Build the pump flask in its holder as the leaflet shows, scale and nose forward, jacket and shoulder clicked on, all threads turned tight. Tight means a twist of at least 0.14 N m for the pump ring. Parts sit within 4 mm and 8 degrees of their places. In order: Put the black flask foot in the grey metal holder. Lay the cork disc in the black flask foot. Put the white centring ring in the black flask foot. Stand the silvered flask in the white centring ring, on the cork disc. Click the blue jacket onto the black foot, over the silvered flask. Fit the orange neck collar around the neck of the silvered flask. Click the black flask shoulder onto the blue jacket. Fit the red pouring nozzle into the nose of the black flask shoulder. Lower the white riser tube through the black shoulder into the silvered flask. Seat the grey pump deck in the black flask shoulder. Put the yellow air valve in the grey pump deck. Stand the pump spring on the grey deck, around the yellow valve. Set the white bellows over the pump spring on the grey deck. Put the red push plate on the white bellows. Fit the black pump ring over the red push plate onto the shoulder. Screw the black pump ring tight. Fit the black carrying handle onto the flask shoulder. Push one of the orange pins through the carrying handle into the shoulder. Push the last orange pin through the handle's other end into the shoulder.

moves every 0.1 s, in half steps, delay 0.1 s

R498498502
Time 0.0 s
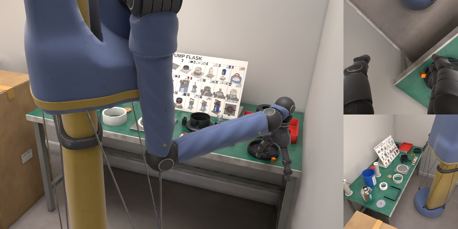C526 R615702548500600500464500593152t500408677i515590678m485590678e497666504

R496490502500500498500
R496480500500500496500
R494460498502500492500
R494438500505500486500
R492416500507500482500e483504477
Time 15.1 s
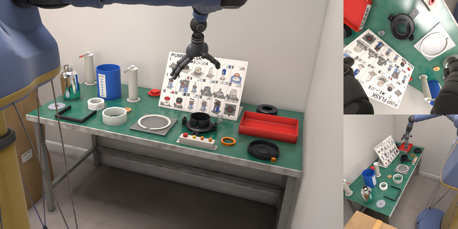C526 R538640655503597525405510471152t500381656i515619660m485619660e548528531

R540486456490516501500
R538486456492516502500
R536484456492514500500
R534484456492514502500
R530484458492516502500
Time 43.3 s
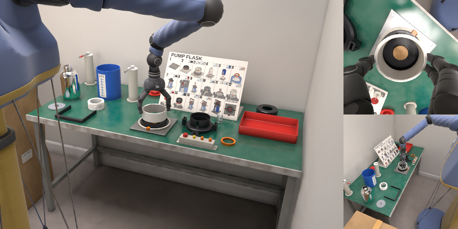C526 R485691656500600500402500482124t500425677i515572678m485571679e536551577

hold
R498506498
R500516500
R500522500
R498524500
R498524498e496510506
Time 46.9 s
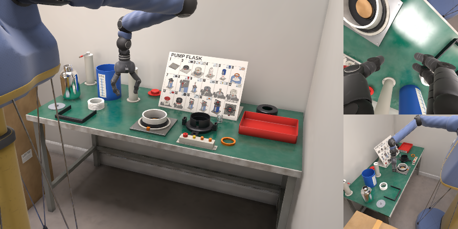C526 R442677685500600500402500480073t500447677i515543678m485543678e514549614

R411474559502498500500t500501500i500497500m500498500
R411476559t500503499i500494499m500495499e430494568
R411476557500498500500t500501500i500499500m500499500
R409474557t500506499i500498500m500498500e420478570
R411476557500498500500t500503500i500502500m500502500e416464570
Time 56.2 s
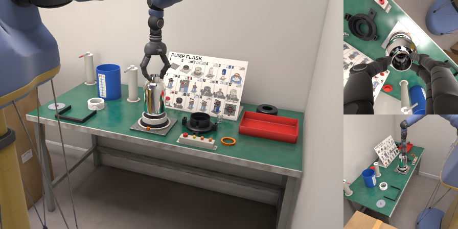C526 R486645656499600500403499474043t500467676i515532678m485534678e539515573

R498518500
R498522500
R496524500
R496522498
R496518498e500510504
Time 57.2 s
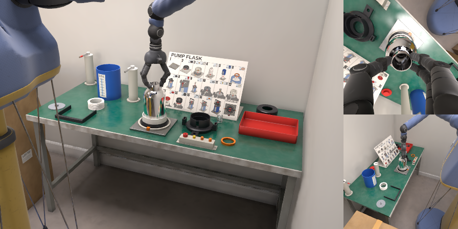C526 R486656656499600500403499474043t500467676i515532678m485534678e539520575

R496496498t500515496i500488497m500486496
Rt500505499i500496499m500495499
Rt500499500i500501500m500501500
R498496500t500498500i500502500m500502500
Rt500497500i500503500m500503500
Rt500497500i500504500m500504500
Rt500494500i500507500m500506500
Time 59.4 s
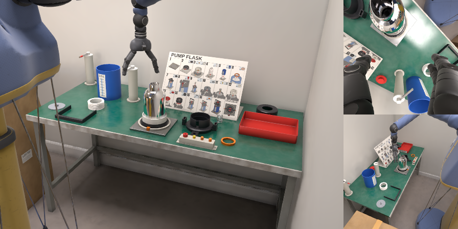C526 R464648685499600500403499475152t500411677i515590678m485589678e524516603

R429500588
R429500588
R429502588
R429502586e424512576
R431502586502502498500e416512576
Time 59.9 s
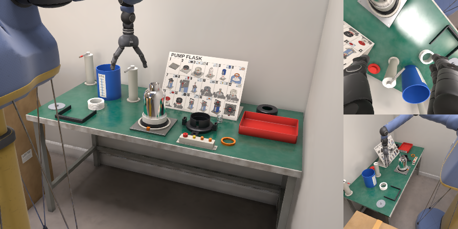C526 R445649709499600500403498475152t500407676i515590678m485591678e505519625

R431502586e410512573
R429506586e406522569
R431502588
R431510584
R433510587502500498500
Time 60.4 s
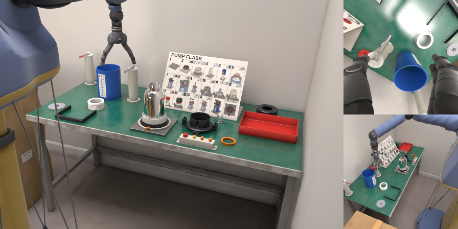C526 R427651733499600500403499476152t500407676i515590678m485591678e481523644

R433520585
R436526579
R444530567e388540542
R461522546
R477512527
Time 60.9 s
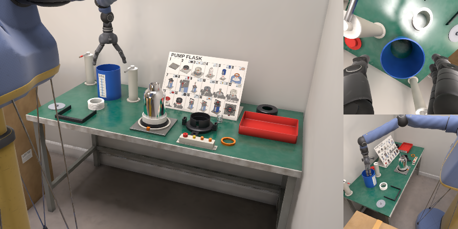C526 R410657754499600499403499476152t500407676i515590678m485591678e451531658

R491506512
hold
R500498498
hold
R496498498
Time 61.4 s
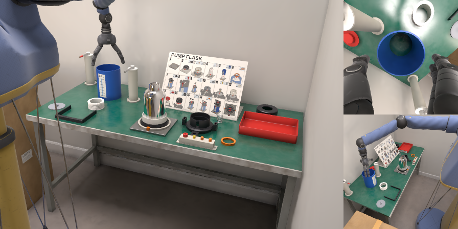C526 R409658756500600500403500476152t500407676i515590678m485591678e445533660

hold
R496502498
R498508498
R498520498
R498534498
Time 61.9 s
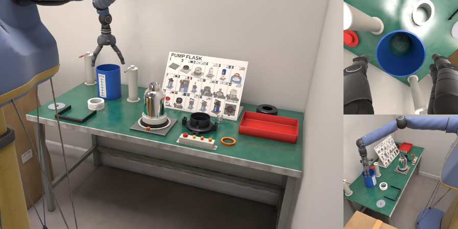C526 R409660756500600500403500476152t500407676i515590678m485591678e445534660

R498536496
R498526498
R498514498t500510500i500491500m500491500
R496510498t500513500i500488500m500487500
R496504498t500512500i500489500m500489500
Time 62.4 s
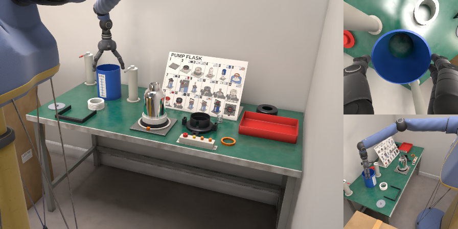C526 R409668756500600500403500476149t500413677i515585679m485585679e443539660

Rt500504501i500501500m500501500
Rt500510505i500493503m500493503
Rt500523506i500482505m500482505
Rt500532506i500473505m500474505
hold
Rt500534504i500474504m500474504
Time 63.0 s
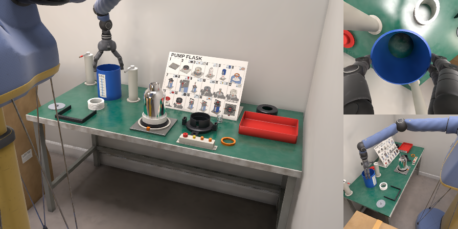C526 R409668756500600500403500476142t500417678i515581679m485582679e443540660

R498494498t500533504
R498480498
R498454494
R503424488
R509400482e528438497
R513390479e530428492
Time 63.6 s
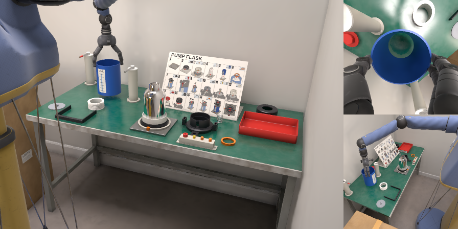C526 R409657755500600501403500476141t500418678i515581679m485582679e447534659

R513386479
R513390477
R515388477e521424487
R517386475498498500500e515408483
R524392465e527420475
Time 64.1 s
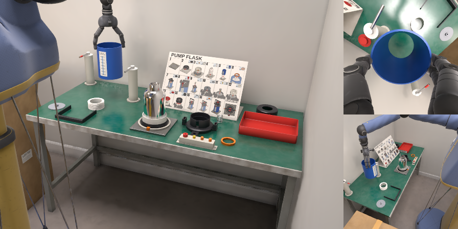C526 R414628749500600501403500475141t500418678i515581679m485582679e459512655

R531398452e540418466
R543418436498498502500e550420459
R554440423e567440449
R563460415498498500500e579466444
R565474411498496500500e583476438
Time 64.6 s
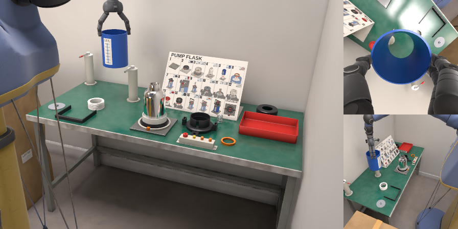C526 R426607734500600501404500474141t500418678i515581679m485582679e475490643

R565480411e582482436
R565486409498498502500e582490432
R563488409498498502500e578494430
R565490407498496500500e576498428
R565490407498496500500e572496426
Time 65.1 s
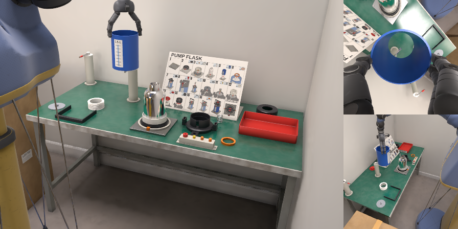C526 R444604710499600501404500471141t500418678i515581679m485582679e498484623

R565490409e568496422
R565490409498498500500e564498419
R565490409498496500500e563500415
R565488409e561502411
R565490409498498500500e559506407
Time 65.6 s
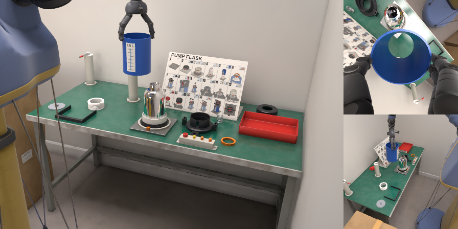C526 R462602686499600502405500468141t500418678i515581679m485582679e518482601

R565490409498498500500e555508405
R563492409498496500500e551510403
R561494413e547514404
R556500419498498500500e541518410
R543508438498498500500e530520433
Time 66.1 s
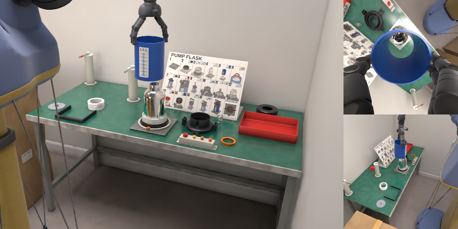C526 R480601662499600502406499466141t500418678i515581679m485582679e532484574

R522514465e518518465
R507514486
hold
hold
hold
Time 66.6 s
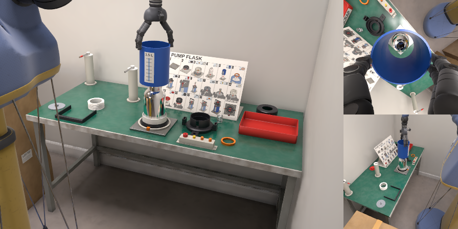C526 R485605656499600501406499465141t500418678i515581679m485582679e537487565

hold
hold
R496506500
R494520502500502498500
R494542502t500532504i500473504m500473504
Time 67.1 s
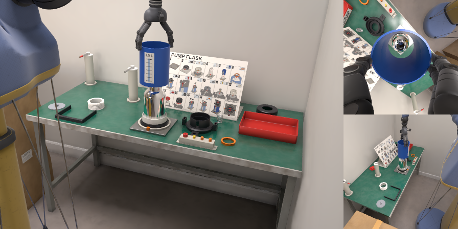C526 R485606656499600501406499465141t500418678i515581679m485582679e537488565

R496562502e501530520
R496578500500500498500
R496582500
R496584498
R498584496e503546516
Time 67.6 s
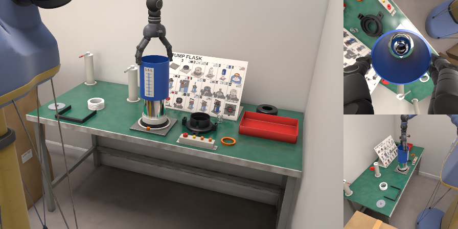C526 R485626656500600500406500466141t500418678i515581679m485582679e537496572

R496586498e501546520
R496584498
R496578498e510570505
R496570498e508572502
R498550498
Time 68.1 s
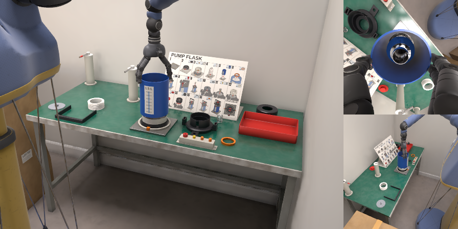C526 R485649656500600500406500466141t500418678i515581679m485582679e537509577

R498528498
R496508498
hold
hold
hold
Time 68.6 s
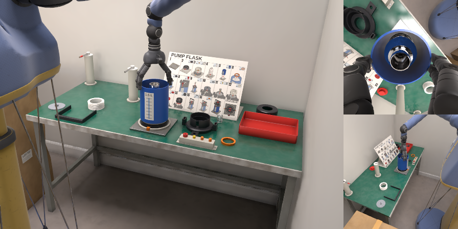C526 R485656656500600500406501466141t500418678i515581679m485582679e537516578

R500502500500502500500
R500510502
R498516500
R498518500500500500500
R498516498
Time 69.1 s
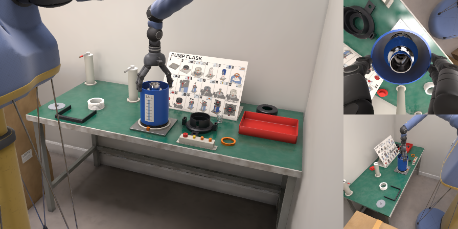C526 R485659656500600500406500466141t500418678i515581679m485582679e537518579

R498514498
R496518498
R498520498
R498514500
R498508498
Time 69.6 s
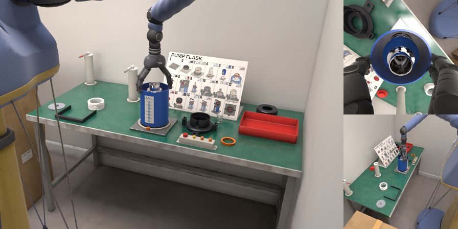C526 R485661656500600501406500466141t500417677i515581679m485581679e537519579

R498498498
R498490498
R498486500
R496482498
R494482498
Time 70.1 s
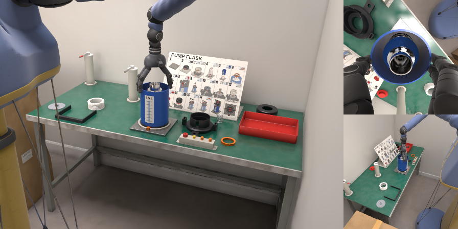C526 R485660657500600500406500466141t500417677i515581679m485581679e537519579

hold
hold
hold
hold
hold
R498494498e500494500
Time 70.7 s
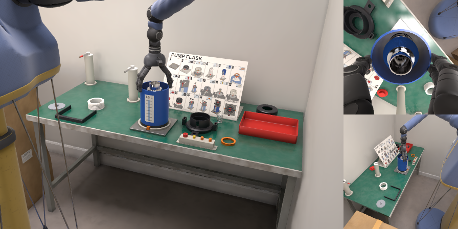C526 R485659656500600500406500466141t500417677i515581679m485581679e537519578

R498498498
R498500500
R496502500t500525504i500481504m500481504
Rt500508502i500494502m500494502
Rt500499500i500501500m500501500
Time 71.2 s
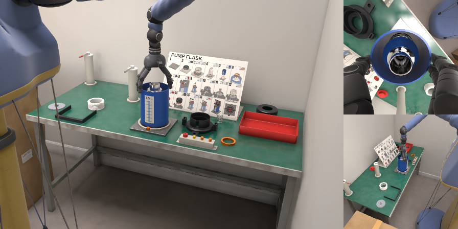C526 R485660656500600500406500466142t500417677i515581679m485582679e537518579

Rt500498500i500502500m500502500
R498496498t500497500i500503500m500503500
Rt500497500i500504500m500504500
Rt500493500i500506500m500506500
Ri500505499
Rt500497499m500503499
hold
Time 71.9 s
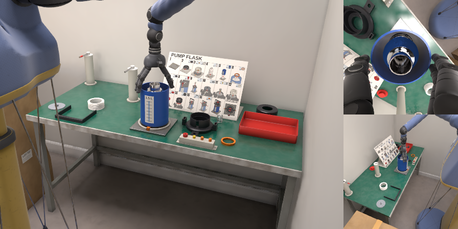C526 R485660656500600500406500466152t500407677i515590678m485591678e537518579

R496494498i500501500
R496484498
R498468498
R504442496
R515424491500504500500t500505501i500496501m500494501
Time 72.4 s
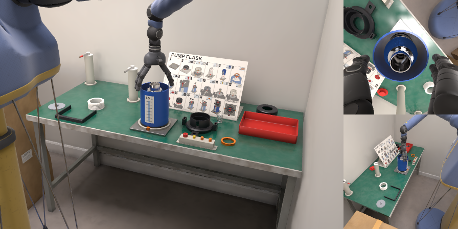C526 R485656656500600500406500466152t500407676i515591678m485591677e538517578

R545440476500510500500t500513501i500488501m500486501e517474445
R578468460498514500500t500513500i500488500e524488425
R599488453498518500500t500510499i500490499m500489499e527502413
R601496451498520500500t500507499i500490499m500490499e522510417
R599504453500520500500t500506500i500489500m500489500e518510421
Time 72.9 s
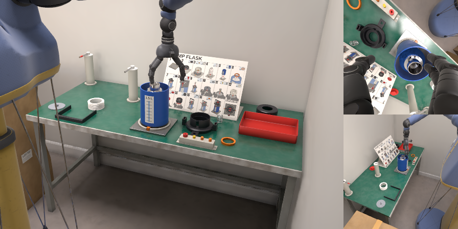C526 R504646648500600500403500478130t500423677i515576678m485574678e543512561

R597510455500518498500t500506500i500488500m500488500
R588530457500516498500t500506500i500488500m500487500
R582550458498516498500t500507500i500488500m500488500
R580562460498516498500t500508500i500488500m500490500
R578566464500516498500t500509500i500495500m500495500e505530472
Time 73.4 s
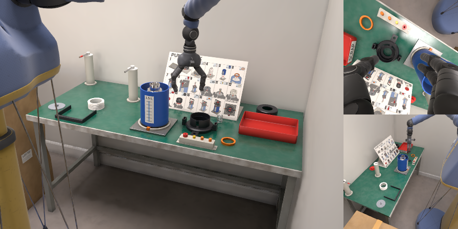C526 R529654637499600500400499494102t500433677i515558678m485556678e547517544

R576568462502514498500t500509500i500495500m500496500e503528478
R574568462502514498500t500509500e503526482
R574568464502514498500t500500501m500497500
R574568462502514498500t500509500i500489500m500490500
R574568464502516498500t500503500i500499500m500500501
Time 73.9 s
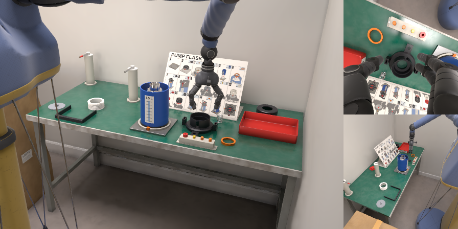C526 R550674627499600500400499507086t500443677i515551678m485550678e548524538

R574568464500516498500m500502500
R574568464500514498500t500500499e497530514
R572568464502514498500t500501500
R566564467502512498500m500501500
R558558471502510498500
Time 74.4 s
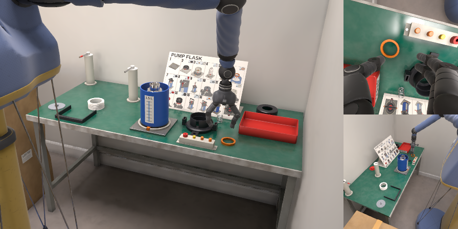C526 R571693618499600499402500521080t500448677i515550678m485550678e548533539

R539540480502508498500
R523524487500506498500e496536506
R508508494
hold
hold
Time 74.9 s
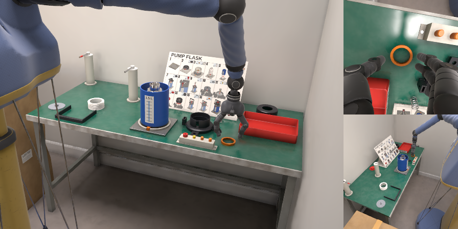C526 R579702614500600499403500526080t500448677i515550678m485550678e547540540

hold
R498496500
hold
R498496500
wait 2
R498502500
R498512500e496526508
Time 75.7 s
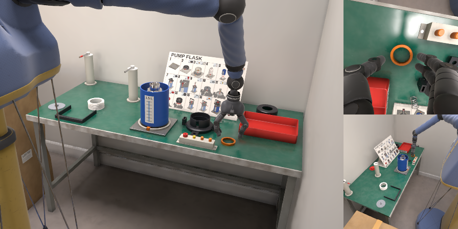C526 R579702614500600500403500526080t500448677i515550678m485550678e547540540

R496526500e494538508
R496536496
R496530498
R498518500t500504500i500496500m500496500
R498508500t500512500i500488500m500488500
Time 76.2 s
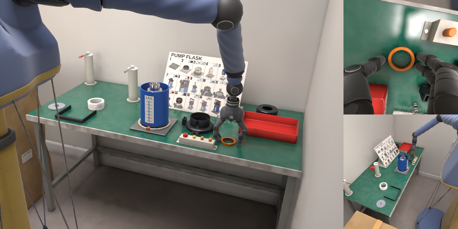C526 R579710614500600499403500526080t500448677i515550678m485550678e546546542

R496504500t500512500i500488500m500488500
Rt500512500i500488500m500488500
Rt500502499i500498500m500499500
Rt500507498i500495499m500498499
Rt500512498i500492499m500494499
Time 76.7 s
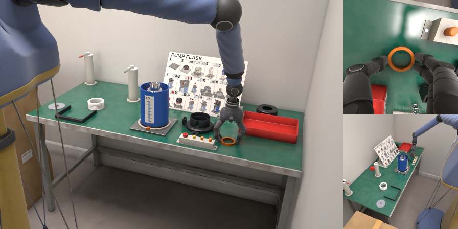C526 R579711614499600500403500526065t500456677i515543678m485543678e546547542

Rt500513498i500490499m500493499
Rt500513498i500488499m500491499
hold
R498496498
R496486498
R490468501
R480448507
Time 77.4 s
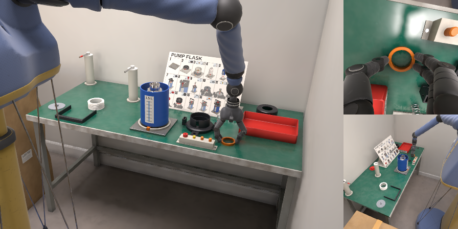C526 R579710614500600500403500526063t500458677i515543678m485543678e546547542

R459434518
R435430525500500500500
R422428534e502470494
R420426536e502470502
R418426538
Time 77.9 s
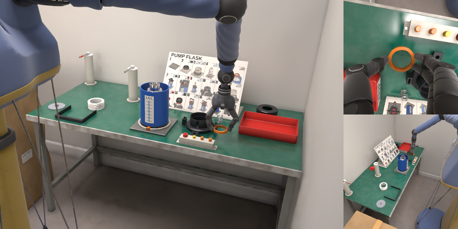C526 R567694619501600501403500526063t500458677i515543678m485543678e548539535

R418428538
R418428538
R418428538
R418428536e499478522
R418428536e499476528
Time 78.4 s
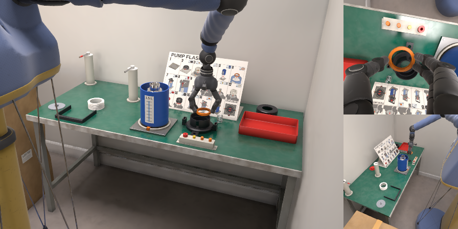C526 R545675629501600501403500526063t500458677i515543678m485543678e548533536

R418426538e498478534
R418428538e496484532
R418428538e496480538
R416432538498500504500e494480546
R410440539e493480552
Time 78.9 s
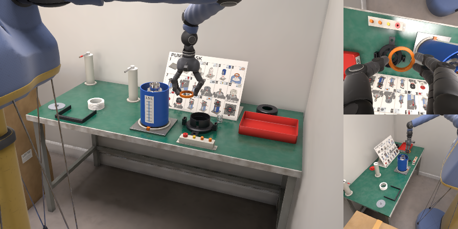C526 R524657639501600500403500526063t500458677i515543678m485543678e547526543

R406450541e491484560
R401464545e486488571
R399478545e484496575
R404492543e480502577
R416500538e480506569
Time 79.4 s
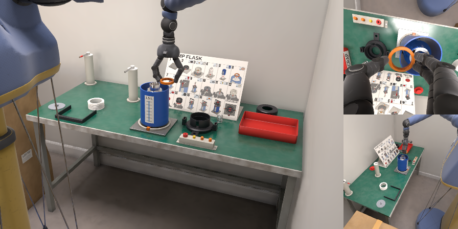C526 R499646651499600500404500526063t500458677i515543678m485543678e544522560

R443508525e485510547
R469512510
hold
R496500500
hold
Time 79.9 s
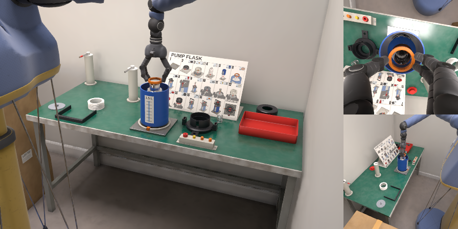C526 R486648656499600499403499526063t500458677i515543678m485543678e540523572

hold
hold
hold
R498498496
hold
hold
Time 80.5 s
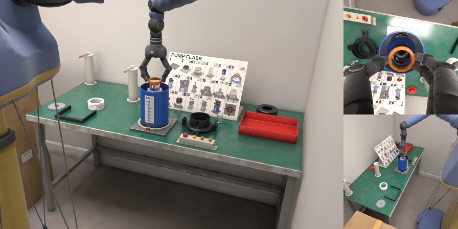C526 R486648656499600499403499526063t500458677i515543678m485543678e540523572

hold
R494504500
R494514500498500500500
R496522500
R496524500
R496524498
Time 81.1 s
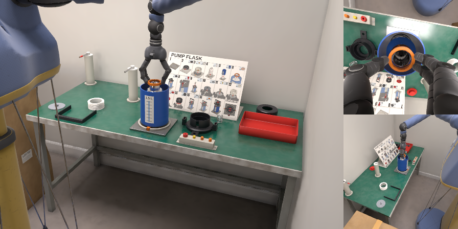C526 R486651656499600498403499526063t500458677i515543678m485543678e540525573

R498522498
R498520500
R496518500
hold
hold
